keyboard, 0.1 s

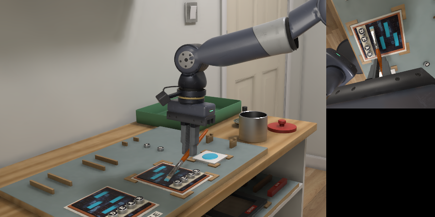R 52 339 917, -6 100 -4, -79 -2 61, 11. Camera 414, -1 25 97, 100 4 0

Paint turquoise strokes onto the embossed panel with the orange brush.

> d3 f1 w4 x10
